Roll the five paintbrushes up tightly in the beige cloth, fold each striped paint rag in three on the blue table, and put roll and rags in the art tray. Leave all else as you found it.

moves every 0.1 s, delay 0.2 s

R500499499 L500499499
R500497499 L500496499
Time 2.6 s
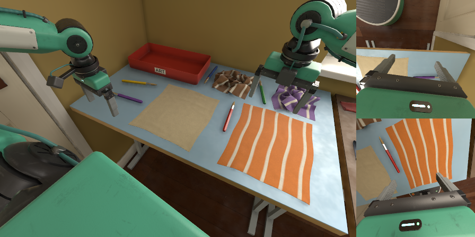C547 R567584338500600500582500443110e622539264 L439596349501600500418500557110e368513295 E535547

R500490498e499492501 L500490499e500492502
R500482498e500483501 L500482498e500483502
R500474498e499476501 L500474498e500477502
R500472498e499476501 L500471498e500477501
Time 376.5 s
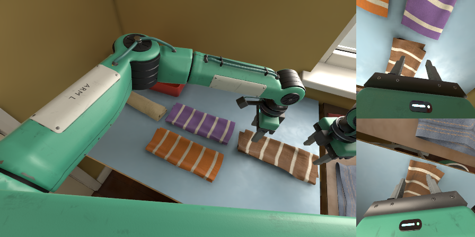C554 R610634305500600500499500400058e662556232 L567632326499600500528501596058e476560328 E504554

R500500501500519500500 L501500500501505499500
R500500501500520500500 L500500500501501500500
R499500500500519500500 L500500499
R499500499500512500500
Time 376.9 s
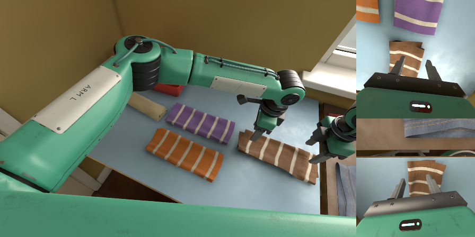C554 R610634306500600500468500405058e662557233 L568633326500600500542500591058e477561327 E504554

hold
hold
R499506500 L499506500499500500500
R500513501499500500500e500499510 L500514500498500500500
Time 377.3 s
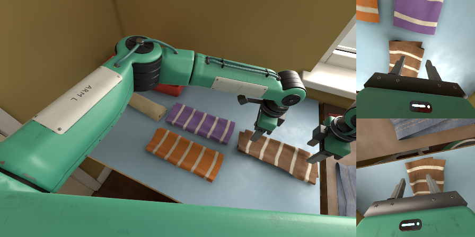C554 R610634306500600500458500409058e662557233 L569633327500600500542500591058e477561327 E504554

R500518501498500501500e500500512 L500518500498500501500
R500516501498499501500e499500511 L500517500
R499512499 L499513499499500500500
R499507499 L499507498
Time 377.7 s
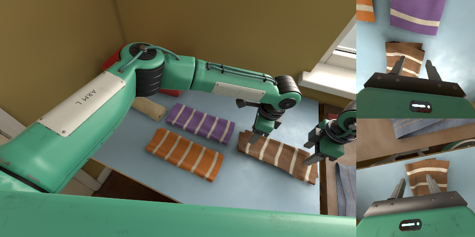C554 R610641307499600498458497409058e661557236 L569640327498600498542503591058e478565326 E504554

R499504499 L498505499
R499503499 L499504499
R499502499 L499503500
hold
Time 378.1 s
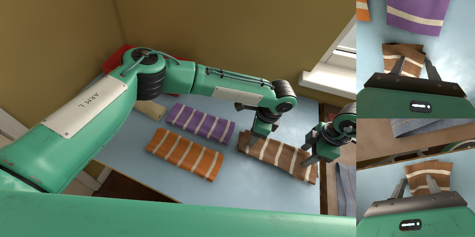C554 R610644307498600497459497409058e661557237 L569643327499600497542503591058e478567326 E504554

hold
R499502498500501500495 L499502498500500500495
R498502497 L498502497
R498502497500500500494 L498502496500500500494
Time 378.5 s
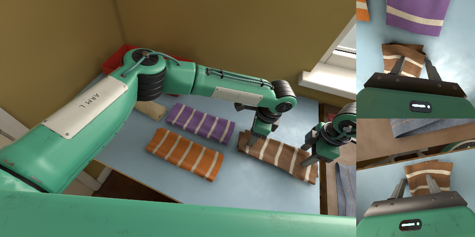C554 R610644307498600497458496409053e661557238 L569643327499600497542504591055e478568326 E504554

R498502496 L498502496
R498502496500500500494 L498502496500500500494
R498502495 L497502495
R498502496500500500494 L497503496500500500494
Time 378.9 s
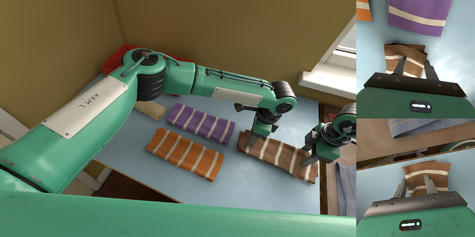C554 R610644306498600496458496409041e662557237 L568643326498600496542504591042e478568326 E504554

R498502495 L497502496
R498503496500500500495 L497502497500500501494
R498503495499500500500 L497503496
R498503496499500500494 L498503496499500500494
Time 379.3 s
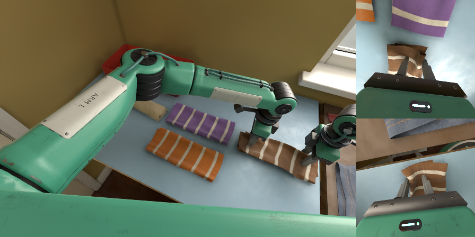C554 R609644304498600496458495409030e662557237 L568643324498600496542505591031e478568326 E504554

R498502495499500501500 L497503496499500500500
R498502496499500501495 L498503497499500501494
R498502495 L497502496499500501500
R498503495499500500494 L497503496499500501494e502500499
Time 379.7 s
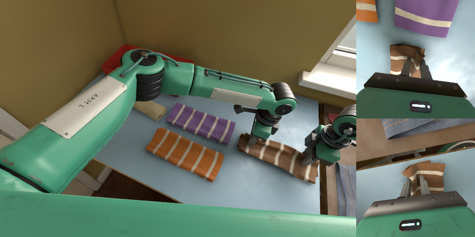C554 R609644303497600494459494409019e662557237 L567643323497600494542506591020e478568326 E504554

R498502495498500501500 L497502496498500501500e501501499
R498502495498500501495 L497502496499500500495e501501500
R498502495 L497502496
R498502495500500500497 L497502496500500500497
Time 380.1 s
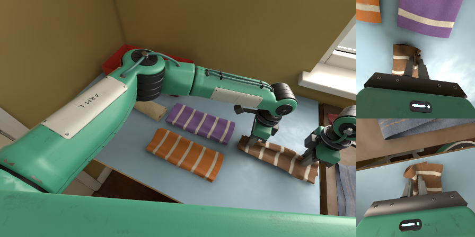C554 R608644302496600493459492409011e662557236 L567643322496600492542509590010e478568326 E504554

R498502495 L497502496
R499502496500500500497 L498502498500500500497
hold
L498503499
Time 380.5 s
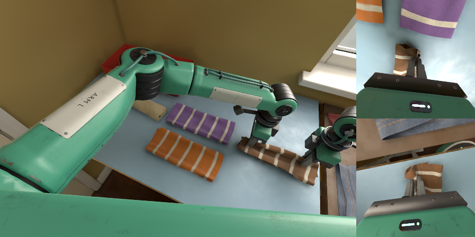C554 R607643301496600493459492409005e662557236 L566642321496600492542509590005e477567327 E504554

hold
R499502498499500499497
L498502499500500501504
hold
R500502498500501500504
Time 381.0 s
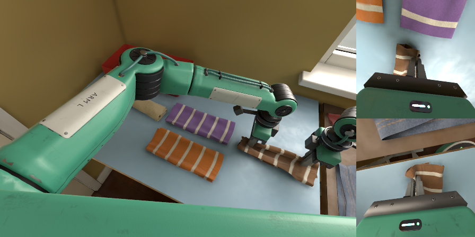C554 R607643301496600493459492409004e662557236 L566643321497600492542509590005e477568327 E504554

hold
hold
R500499498 L498499499
R499494498 L498494498501500499500
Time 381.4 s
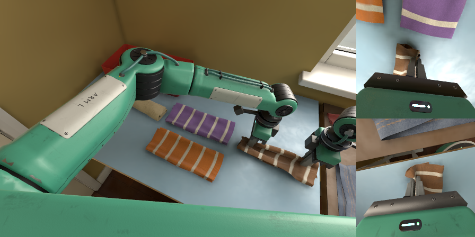C554 R607643301496600493458492410004e662557236 L566642321496600492542509590005e477567327 E504554

R499488498501500499500 L497488498
R498482498502500499500 L497483498502500499500
R498478498502500499500 L497478498502500499500
R497476499502500499500 L496475498502500499500
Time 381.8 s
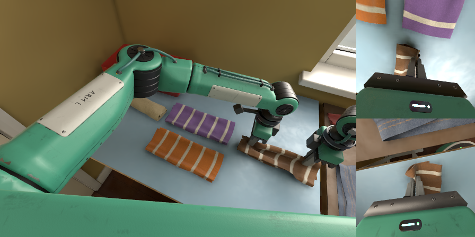C554 R607640300497600493458493409004e661557234 L566639320497600493542508590005e476566327 E504554

R495473502503500499500 L494473500502500499500e494482504
R493472503e500497501 L492471503503499499500
R490470505502500499500e500494507 L490470505
R487470508502500498500e499492512 L488470506502500499500
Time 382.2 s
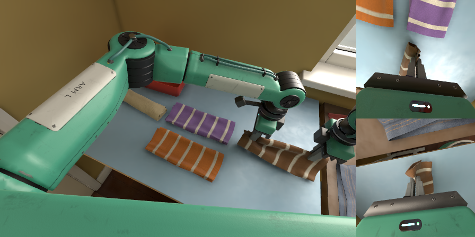C554 R606629301498600497458496409004e662556231 L564628320498600496542504591005e474559329 E504554

R484474509502500498500e498496517 L484474509502500499500
R483475511502500499500e497495521 L482474511502500499500
R481478513e497492524 L480478513
R479481514 L479481514501500500500
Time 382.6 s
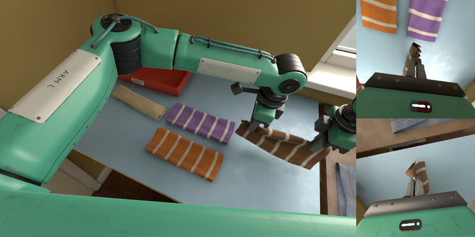C554 R601619305500600500458500409004e662555235 L559618324500600500542500591005e468551331 E504554

R478485515 L478485515
R478488515 L478488516
R478491515 L478491515
R479492514 L479492514
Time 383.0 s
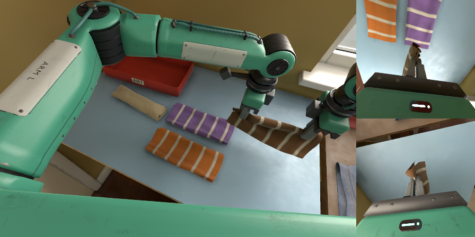C554 R592612311500600500458500409004e660551246 L550610330500600500542499591005e459547333 E504554

R482494512 L482494513
R484495510 L484495511
R487496508 L487496508
R490497506 L490497506
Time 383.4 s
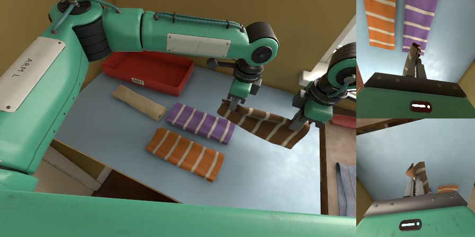C554 R585609317500600500458500409004e657548258 L543608336500600500542500591005e451545334 E504554

R495498503
hold
L499499499
L499499499500500500500
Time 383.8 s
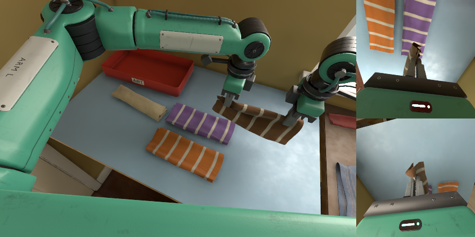C554 R582608319500600500458500409004e655548263 L540607338500600500542500591005e447545334 E504554

hold
hold
hold
R499499499
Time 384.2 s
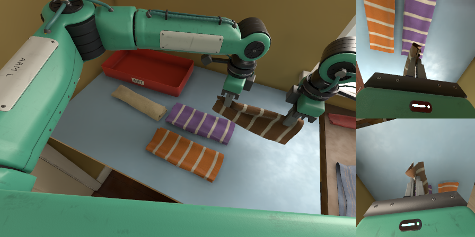C554 R582608319500600500458500409004e655548263 L540607338500600500542500591005e447545334 E504554

hold
hold
hold
hold
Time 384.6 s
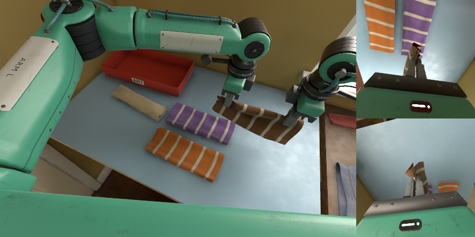C554 R581608319500600500458500409004e655548263 L540607338500600500542500591005e447545334 E504554

hold
B502503499
B507513495
B514528489
B520539485
B522542485
B519537487
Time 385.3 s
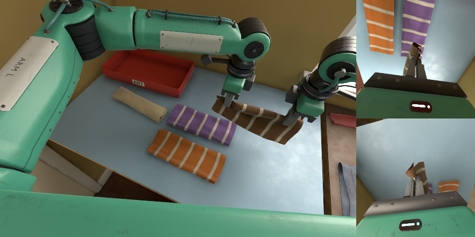C554 R581609320499600500458500409004e653548265 L539607339499600501542500591005e445545335 E504554

B512524491
hold
hold
hold
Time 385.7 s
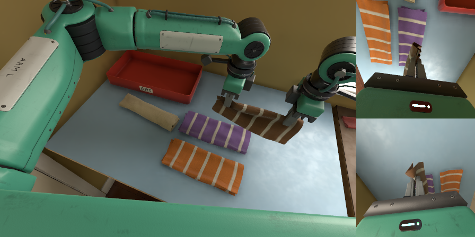C555 R582608318500600500458500409004e657547262 L541607338500600500542500591005e449545333 E504554

hold
hold
hold
hold
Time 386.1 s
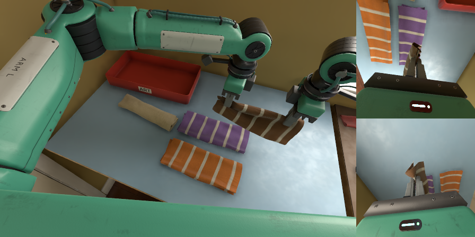C554 R581608319499600500458500409004e654548263 L540607338500600500542500591005e446545335 E504554

hold
hold
hold
hold
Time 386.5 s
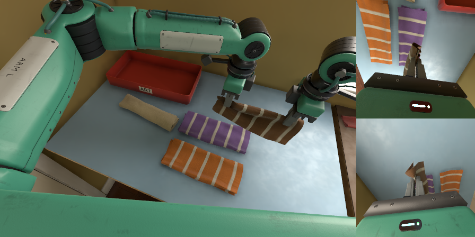C554 R582608319500600500458500409004e655548263 L540607338500600500542500591005e447545335 E504554

R494498502 L493498502
R488497506 L488498505
R482497509500499499500 L482498508
R479497511 L478498510500499500500
